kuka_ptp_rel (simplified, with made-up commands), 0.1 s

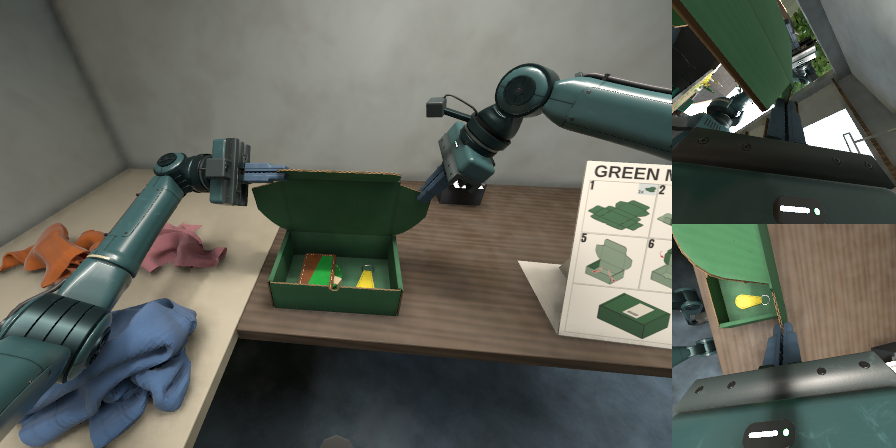R joints 105 44 -97 85 111 -68 -48, 568 -162 193, 23 42 -88, 97 -10 21, 2. L joints 59 21 -27 56 132 -92 54, 553 94 243, -22 -97 11, 61 -5 79, 2. Torso joints 310. Base. Head 0 36. Camera 117 0 453, 81 0 -59, 0 -100 0

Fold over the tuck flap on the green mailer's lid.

R: GRIP(0.0)
L: PTP_REL {A1 -0.55, A2 -0.07, A3 0.78, A4 0.67, A5 -1.47, A6 -0.48, A7 -5.91}
L: GRIP(0.5)
